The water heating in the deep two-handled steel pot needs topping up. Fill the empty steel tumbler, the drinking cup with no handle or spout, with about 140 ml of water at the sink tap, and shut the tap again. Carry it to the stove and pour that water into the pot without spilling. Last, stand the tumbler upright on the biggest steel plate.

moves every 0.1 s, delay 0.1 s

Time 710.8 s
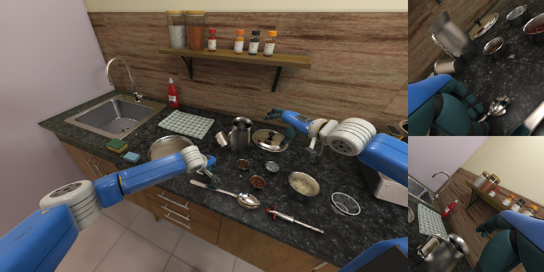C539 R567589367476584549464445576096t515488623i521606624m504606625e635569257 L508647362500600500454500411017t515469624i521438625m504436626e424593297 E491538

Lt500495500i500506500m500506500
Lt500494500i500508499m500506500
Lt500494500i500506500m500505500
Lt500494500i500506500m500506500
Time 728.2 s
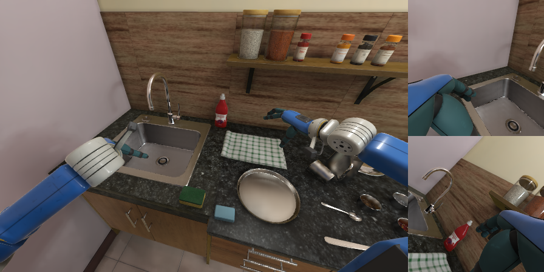C539 R568589367476584549464446576096t515488623i521606624m504606625e635569257 L442591343526575561592500461096t515512623i521396625m504394625e389597268 E491538

hold
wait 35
R501499499499502500500t500506501i500494501m500493500
R504500499498504499500t500512501i500488501m500488500
R508502499497508499500t500508501i500493501m500489500
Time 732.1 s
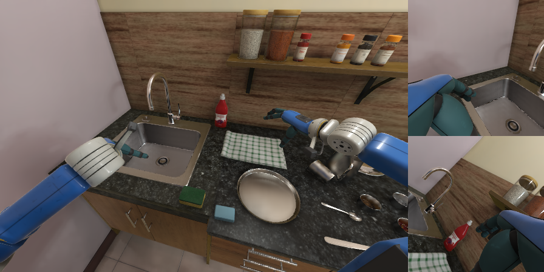C539 R568589367477584549464446576096t515489623i521604625m504605625e635569257 L442591343526575561592500461096t515512623i521396625m504394625e389597268 E491538

R512504500495511499500t500506500i500496500m500495500
R516507500493515498500t500504500i500498500
R518507501492517498500t500514501i500490501m500496500
R519509501492518498500t500505500i500498500m500498500
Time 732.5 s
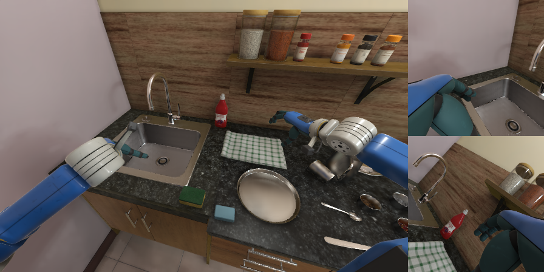C539 R573591368485588546475452584080t515500624i521595626m504595625e634572258 L442591343526575561592500461096t515512623i521396625m504394625e389597268 E491538

R520509501492518498500t500497500i500501500m500499500
R521508501492518497500i500504499m500501500
R521507501492518497500
R521508501492519497500m500501500
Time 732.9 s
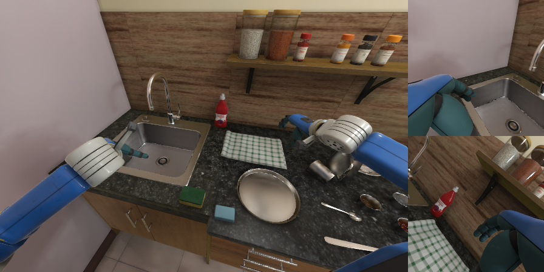C539 R581595368497593538496462592076t515502625i521593626m504593625e633574261 L442591343526575561592500461096t515512623i521396625m504394625e389597268 E491538

R520508501492519498500
R520508502492519498500
R521509502491518498500
R521509502491518497500
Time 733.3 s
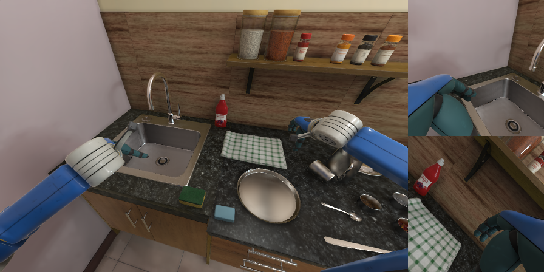C539 R590599369508596527519472594079t515500625i521594625m504594625e632574266 L442591343526575561592500461096t515512623i521396625m504394625e389597268 E491538

R521509502492518497500
R521508502492518497500
R521509502492518498500
R521509502492519498500
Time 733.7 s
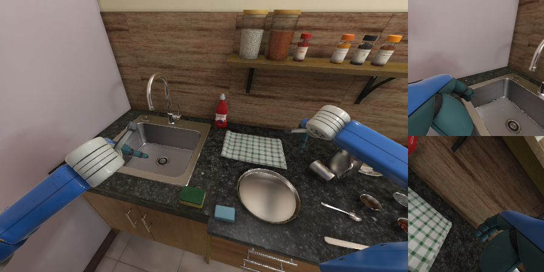C539 R599604369516598512541482590079t515500625i521594625m504594625e629575273 L442591343526575561592500461096t515512623i521396625m504394625e389597268 E491538

R522509502492519498500
R522508502492518498500
R521509502491518498500
R521510503491518497500
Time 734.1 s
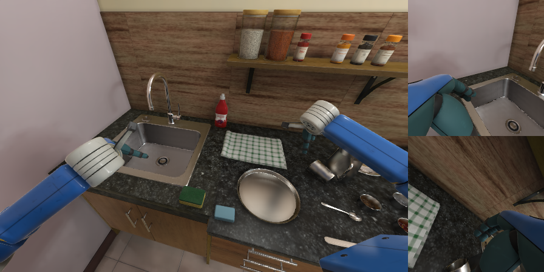C539 R608608370519598496562491578079t515500625i521594625m504594625e625577280 L442591343526575561592500461096t515512623i521396625m504394625e389596268 E491538

R522511504492518497500
R522513505492518497500
R523516506492518498500
R521517507493516498500
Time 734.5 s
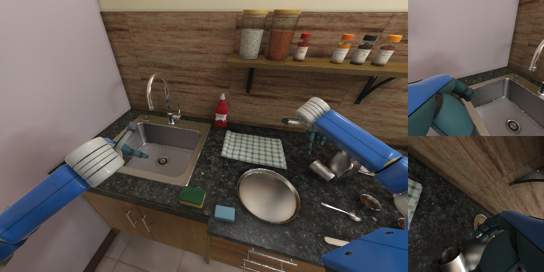C539 R617613371519596479579497561079t515500625i521594625m504594625e619579288 L442591343526575561592500461096t515512623i521396625m504394625e389596268 E491538

R518517508494513498500
R513513506496509498500
R508508503498506499500
R504502500
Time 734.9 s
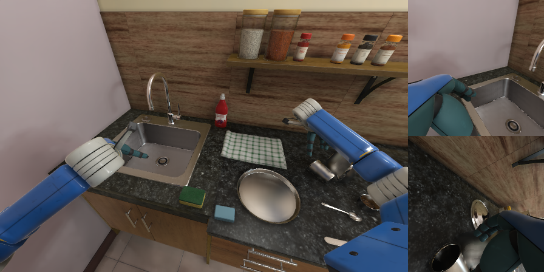C539 R625620374516593467589500545079t515500625i521594625m504594625e612580296 L442591343526575561592500461096t515512623i521396625m504394625e389596268 E491538

hold
hold
R499498499
hold
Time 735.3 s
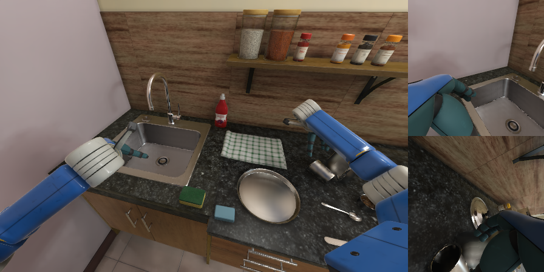C539 R626621374516593466591500542079t515500625i521594625m504594625e612580297 L442591343526575561592500461096t515512623i521396625m504394625e389596268 E491538

hold
hold
R499497498
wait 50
R499501497
R498506495
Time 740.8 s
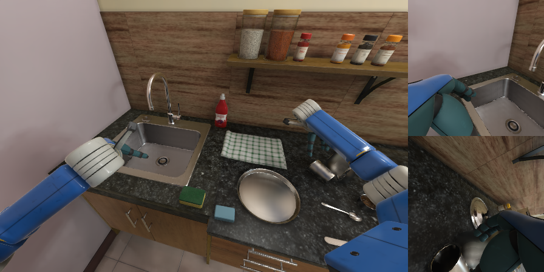C539 R626621374516593467590500543079t515500625i521594625m504594625e612580297 L442591343526575561592500461096t515512623i521396625m504394625e389597268 E491538

R498513492500499500500
R498518490
R499520489500499500500
R499519489e504506492
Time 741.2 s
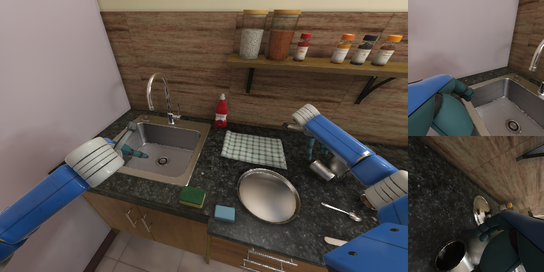C539 R625626372516593467590500543079t515500625i521594625m504594625e613583295 L442591343526575561592500461096t515512623i521396625m504394625e389597268 E491538

R501516491
R501513492
R500511492500499500500
R498509493500498500500
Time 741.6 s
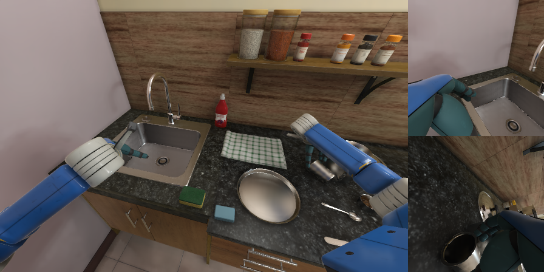C539 R626633369516593467590500544079t515500625i521594625m504594625e614585291 L442591343526575561592500461096t515512623i521396625m504394625e389597268 E491538

R497508493500497500500
R496507494500497500500
R496506493500497500500
R497505493500497500500
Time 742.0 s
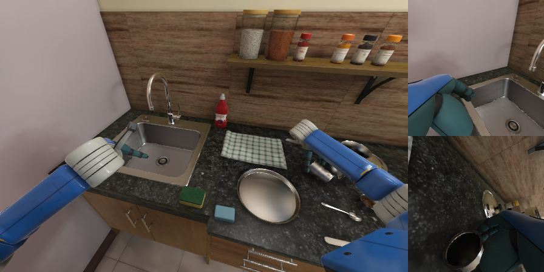C539 R625637366517593467588500547079t515500625i521594625m504594625e616587289 L442591343526575561592500461096t515512623i521396625m504394625e389597268 E491538

R498505493500497500500
R499505493500497500500
R499503494500497500500
R499501496
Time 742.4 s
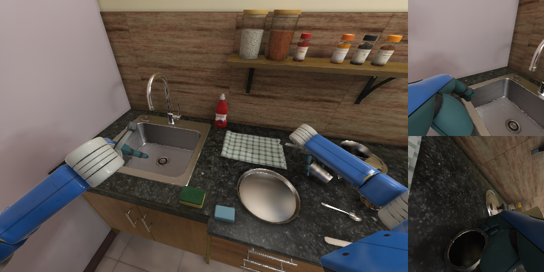C539 R624640364519593468586500550079t515500625i521594625m504594625e617588286 L442591343526575561592500461096t515512623i521396625m504394625e389597268 E491538

hold
R499499499
hold
hold
hold
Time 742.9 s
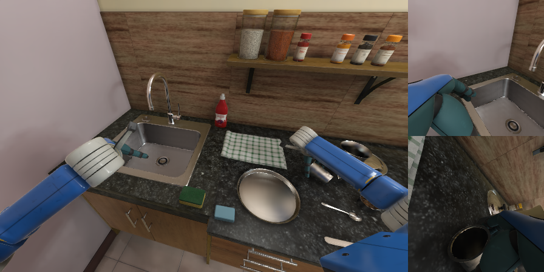C539 R624641363519593468586500552079t515500625i521594625m504594625e618588285 L442591343526575561592500461096t515512623i521396625m504394625e389597268 E491538

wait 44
R501498498500499499500t500504500i500494500m500495500
R502498497500498499500
R502498497i500494500m500495500
R502497497t500503500i500494500m500495500
Rt500504500i500494500m500495500
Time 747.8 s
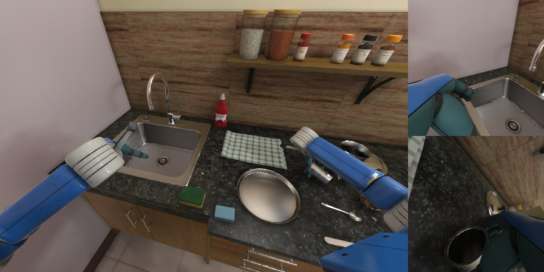C539 R625641363521593468585500553070t515503625i521588625m504589625e618588284 L442591343526575561592500461096t515512623i521396625m504394625e389597268 E491538

Ri500495500m500495500
Rt500504500i500495500m500495500
Rt500503500i500495500m500495500
Rt500499500i500499500m500495500
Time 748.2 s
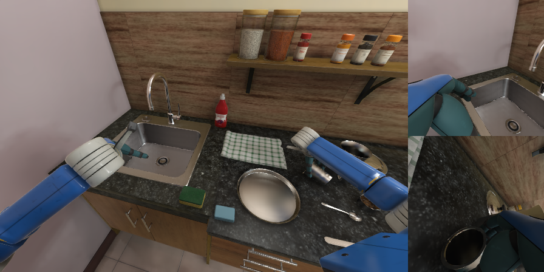C539 R625641363520593468585500553061t515507625i521582625m504583625e619587284 L442591343526575561592500461096t515512623i521396625m504394625e389597268 E491538

Ri500501500m500495500
Rt500503500i500498500m500499500
Rt500511500i500494500
Rt501516499i500491499m500498499
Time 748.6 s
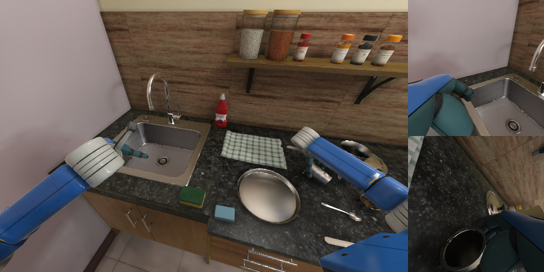C539 R625641363520593468585500553060t515505625i521581625m504579626e619587284 L442591343526575561592500461096t515512623i521396625m504394625e389597268 E491538

Rt501516499i500491499m500496499
Rt501515499i500489499m500494499
Rm500493499
hold
R499498499t500515499m500494499
R498496499
R496492499
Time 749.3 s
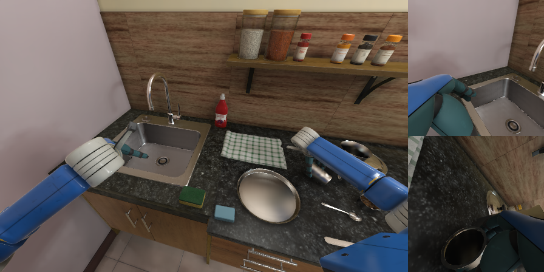C539 R625641363520593468585500553056t515508625i522579625m504580625e619587284 L442591343526575561592500461096t515512623i521396625m504394625e389597268 E491538

R493486499
R491480498
R487473498
R483468497501500501500
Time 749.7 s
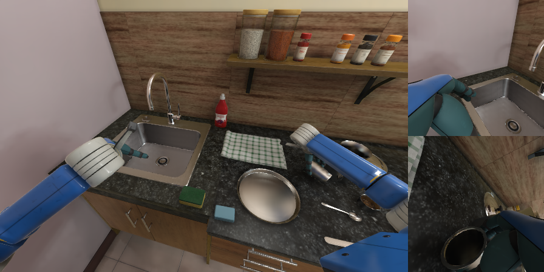C539 R623636362520593468585500553056t515508625i522579625m504580625e619586284 L442591343526575561592500461096t515512623i521396625m504394625e389596268 E491538

R475465498504499503500
R469467497506499505500
R462475498510499508500e501499499
R459483499513499510500
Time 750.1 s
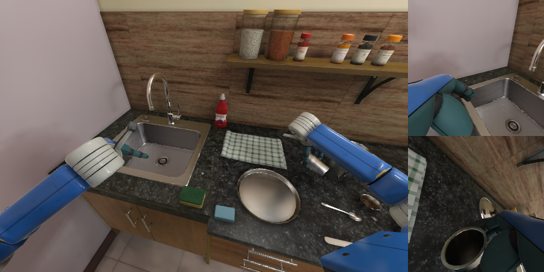C539 R613623362516595474584500554056t515508625i522579625m504580625e620584285 L442591343526575561592500461096t515512623i521396625m504394625e389597268 E491538

R456489499515498512500
R455490499516498512500
R454491499516498512500
R454490499516498512500
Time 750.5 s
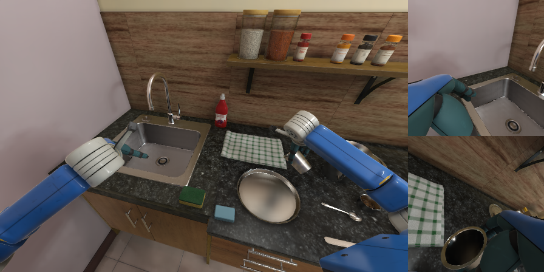C539 R595619363501600495582502557056t515508625i522579625m504580625e619587283 L442591343526575561592500461096t515512623i521396625m504394625e389597268 E491538

R454491499517498513500
R454491499517498513500
R454491499516498513500e491518497
R454491500516498513500e489518498
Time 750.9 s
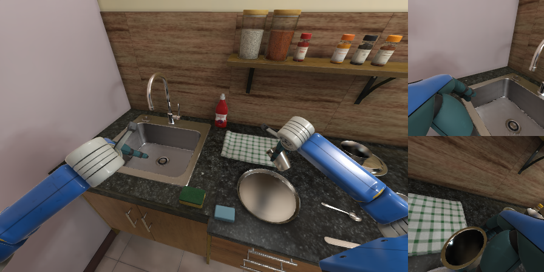C539 R576616364484597517581503559056t515508625i522579625m504580625e617595281 L442591343526575561592500461096t515512623i521396625m504394625e389597268 E491538

R454492500517498513500e488519497
R454493499517498513500
R454492499517498512500
R454492500517498512500
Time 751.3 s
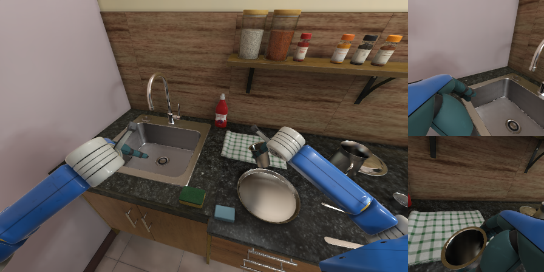C539 R558613365467587537578503562056t515508625i522579625m504580625e612602280 L442591343526575561592500461096t515512623i521396625m504394625e389596268 E491538

R454492500516498512500
R454493500516498513500e480521497
R455493500516498512500e480520497
R457494500516498512500t502516499i499490499e479519496
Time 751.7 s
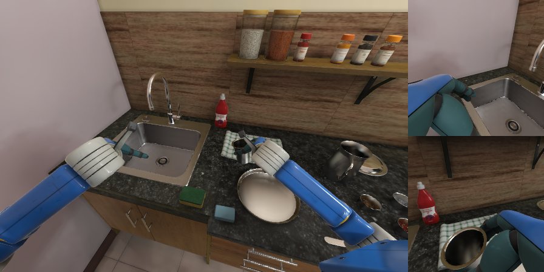C539 R539610366453570554577502564056t515508625i522579625m504580625e604611279 L442591343526575561592500461096t515512623i521396625m504394625e390597268 E491538

R464494500513498510500
R471495500511498508500
R480496500508499506500
R486497499505499504500
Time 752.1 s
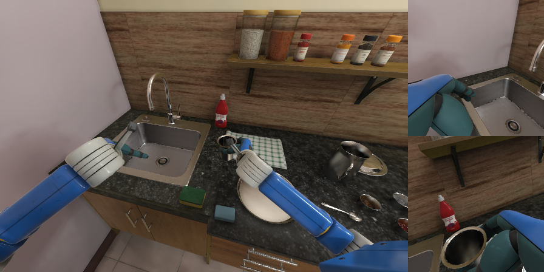C539 R525608367444553563575500566056t516508625i521579626m504580625e597618277 L442592343526575561592500461096t515512623i521396625m504394625e390597268 E491538

hold
R498499499501500501500
hold
hold
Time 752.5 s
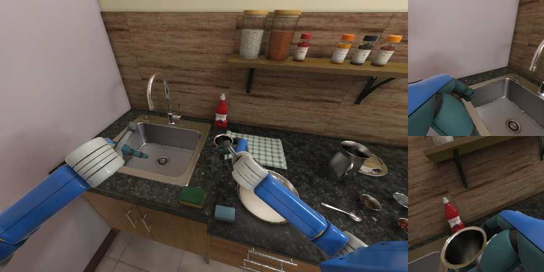C539 R523607367442550565575500567056t516508625i521579626m504580625e594620277 L442592343526575561592500461096t515512623i521396625m504394625e390597268 E491538

Rt500515499
hold
hold
R502499499
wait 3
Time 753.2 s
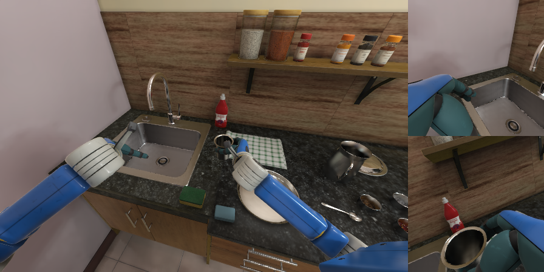C539 R523608367442550565575500567056t516508625i521579626m504580625e594620276 L442592343526575561592500461096t515512623i521396625m504394625e390597268 E491538

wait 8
Rt499516499m501495499
hold
hold
hold
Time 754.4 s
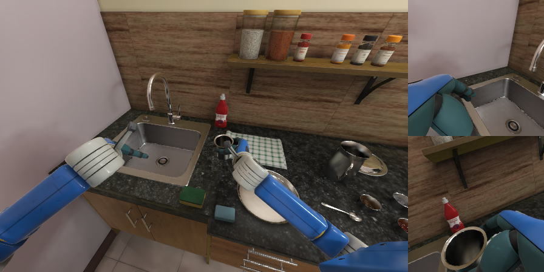C539 R523608367442550565575500567056t514508625i521579626m505580625e594620276 L442592343526575561592500461096t515512623i521396625m504394625e390597268 E491538

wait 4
Rt502515499
hold
hold
hold
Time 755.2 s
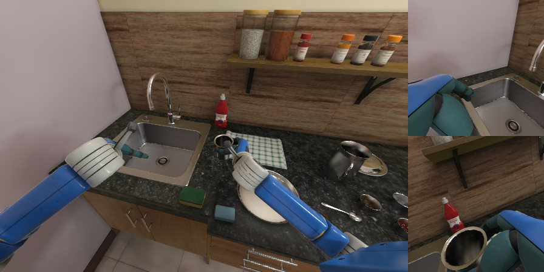C539 R523608367442550565575500567056t515508625i521579626m505580625e594620276 L442592343526575561592500461096t515512623i521396625m504394625e390597268 E491538

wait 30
Rt502516499m500495499
hold
hold
hold
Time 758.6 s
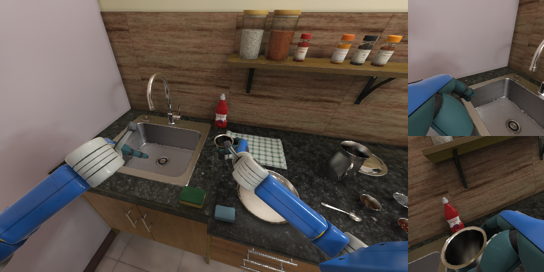C539 R523608367442550565575500567056t516508625i521579626m505580625e594620276 L442592343526575561592500461096t515512623i521396625m504394625e390597268 E491538

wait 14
R495500499
R489502500499499500500
R480505500498499501500e486503510
R473508501497499502500e481504512
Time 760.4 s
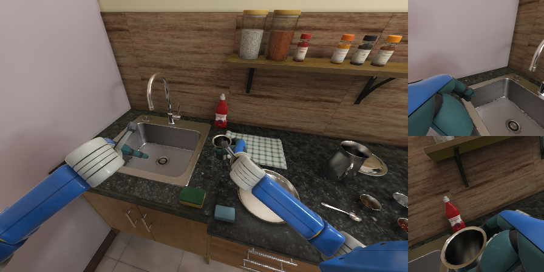C539 R520608367442550564574501567056t516508625i521579626m505580625e593620277 L442591343526575561592500461096t515512623i521396625m504394625e390597268 E491538

R468515501496499502500e477506510
R468522501496498502500
R476529500
R487534500499499501500t500516499
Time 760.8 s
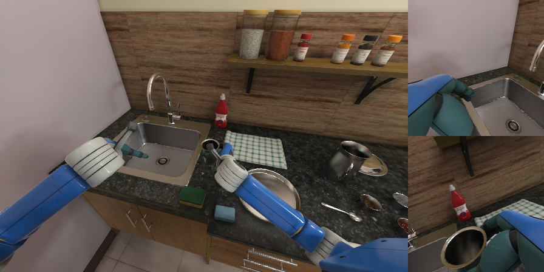C539 R508616368439552561573506568056t516508625i521579626m505580625e585622280 L442591343526575561592500461096t515512623i521396625m504394625e390597268 E491538

R496534499e499507488
R499530499e502504490
R501525499
R501520499
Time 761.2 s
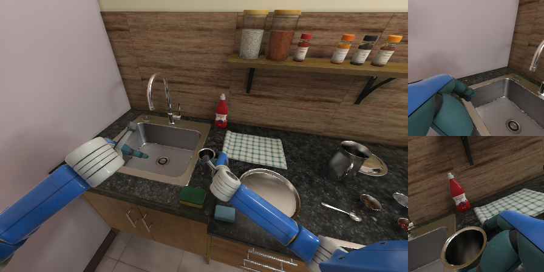C539 R506629368439552560573507569056t515508625i521579626m505580625e583626276 L442591343526575561592500461096t515512623i521396625m504394625e390597268 E491538

R501514499
R501510499
R500505499
R500503499
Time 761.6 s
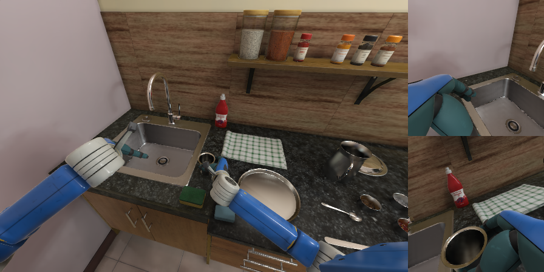C539 R506635368439551560572507569056t516509625i521579626m505580625e583627274 L442592343526575561592500461096t515512623i521396625m504394625e390597268 E491538

hold
R501502499
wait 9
Rt499512500i499491499m500496500
R501500499t500504500i500497500m500498500
Rt500499500i500501500m500501500
R501499499t500497500i500503500m500503500
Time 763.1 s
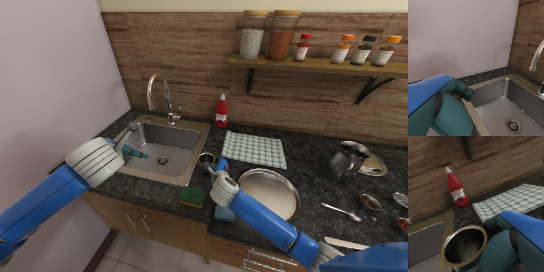C539 R506635368439551560572507569058t516507625i522580626m505580625e583627273 L442592343526575561592500461096t515512623i521396625m504394625e390597268 E491538

Rt500495500i500505500m500505500
R503497497t499485499i500519499m500517499
R505497495t499481498i500524498m500524500
R507497493t499485498
R509497491t500493499
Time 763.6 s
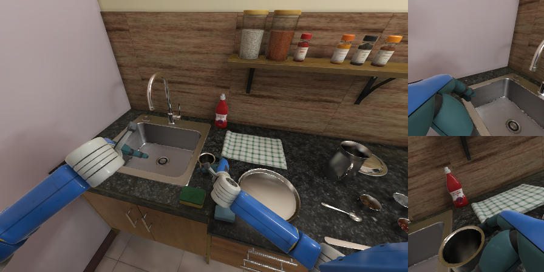C539 R507635367439552560573507569095t515491624i522602625m505601626e583627272 L442592343526575561592500461096t515512623i521396625m504394625e390597268 E491538

R511495489m499503500e512498494
R514492486e516497493
R517488483
R520483483
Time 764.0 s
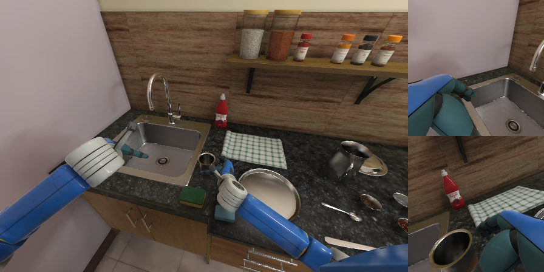C539 R512633362439552560573507569096t516487623i522606624m504607626e588626270 L442591343526575561592500461096t515512623i521396625m504394625e390596268 E491538

R524477484
R527470487e525488494
R528466491500499499500e527483499
R531463496502497496500e531477503
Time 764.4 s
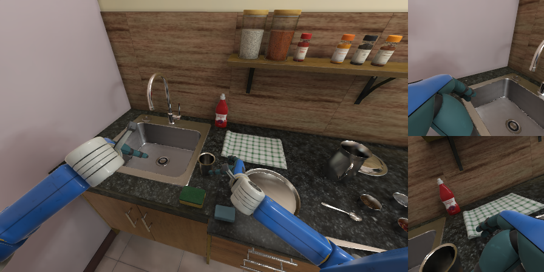C539 R521624357439552560572507569096t516487623i522606624m504607626e596624265 L442591343526575561592500460096t515512623i521396625m504394625e390597268 E491538

R532464499503494492500e535471504
R529469502504491488500e537467504
R524475503505489486500e534465503
R520481504506489485500e531465502
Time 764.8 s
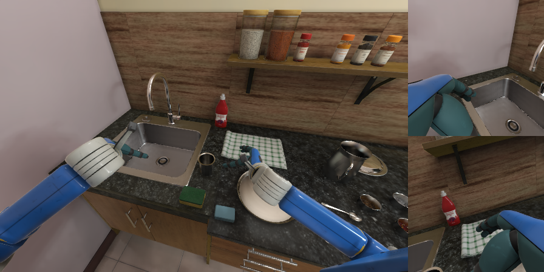C539 R533611357440557556566496575096t516487623i522606624m504607626e610613266 L442591343526575561592500460096t515512623i521396625m504394625e390597268 E491538

R518484504506489485500
R517485504506488485500
R517484505506488484500 L501499499
R517484505506488484500 L504501500501501499500
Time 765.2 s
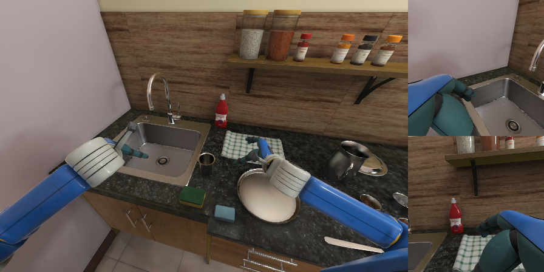C539 R540606359444564552550477583096t516487623i522606624m504607626e621599266 L442592343526575561592500461096t515512623i521396625m504394625e390597268 E491538

R517484504506489484500 L509505501502503499500
R517485504506488485500 L517511504503505498500
R517485504506488485500 L526516506504507497500
R517485504505488485500 L534521508505508496500
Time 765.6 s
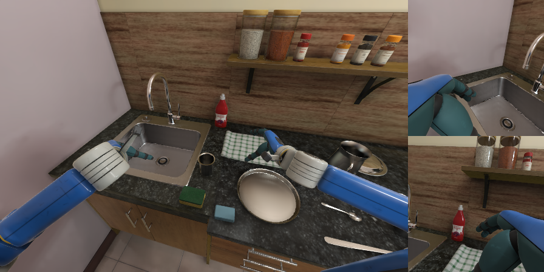C539 R547600361450572549529461587096t516487623i522606624m504607626e630583265 L447595344530573561590500456096t515512623i521396625m504394625e391598268 E491538

R517485504505489484500e511452496 L538524509506510496500e512516498
R517484504506489484500e508451496 L540525510507511495500e512516497
R517484504506488484500 L540526511507511495500e513516497
R517485504506488484500 L540526510507511494500e515517496
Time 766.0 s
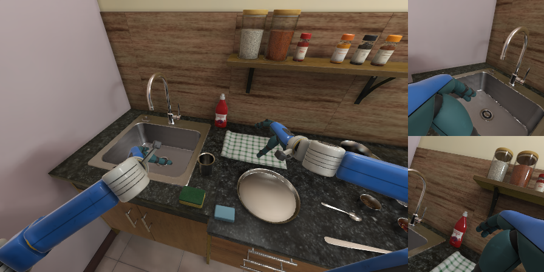C539 R554595363459578547506451587096t516487623i522606624m504607626e634564263 L462604349542566562583499445096t515512623i521396625m504394625e395605267 E491538

R516485504506488485500 L540526510507511495500e515515497
R516486503506489485500 L539526510507510495500e516515498
R516485503506489485500 L539525511506510495500e517514499
R514487502505490486500 L535522509506510495500e516512500
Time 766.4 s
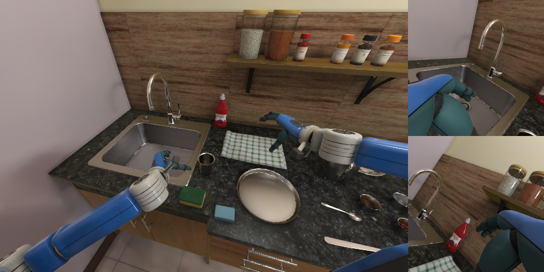C539 R561590365468582548481445581096t516487623i522606624m504607626e634547261 L479615353555557561575499433096t515512623i521396625m504394625e402611266 E491538

R512488502504491488500 L531519508505509496500e514510500
R509491501503494491500 L522515505504506497500e511507501
R505493500502496495500 L514509504503504498500
R502496499501498497500 L506504501
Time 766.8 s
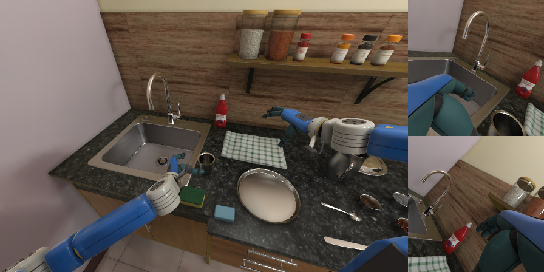C539 R566586366475583549465445576096t516487623i522606624m504607626e632535259 L490622356564551558567500426096t515512623i521396625m504394625e407615266 E491538

hold
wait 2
L499498499
hold
R499498497 L500498500
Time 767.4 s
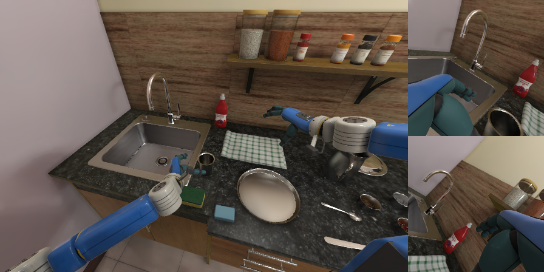C539 R566586366476584549463445575096t516487623i522606624m504607626e631533259 L492622357565550558566500425096t515512623i521396625m504394625e408616266 E491538

R498497497 L499498500
hold
L499498499
hold
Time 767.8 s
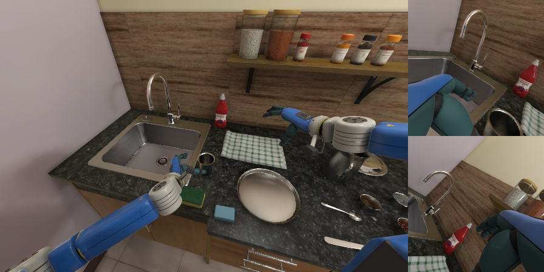C539 R566586366476584549463445575096t516487623i522606624m504607626e631533259 L492622357565550558566500425096t515512623i521396625m504394625e408616267 E491538

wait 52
L501502501t500494502i500503501m500503500
L505506504t500490502i500511501m500512500
L510512508t500491501m500512500
L514516511i500503499m500505500
